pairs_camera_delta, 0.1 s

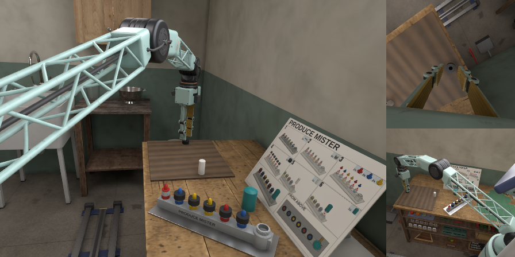R -36 26 1290, -6 94 32, 45 -26 85, 50. Base. Camera 1374, 6 -94 -33

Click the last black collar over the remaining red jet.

position x=+0 y=+0 z=+0 rotation rx=+0.4 ry=+0.1 rz=+0.0 | base forward=+0 left=+0 turn_left=+0.0
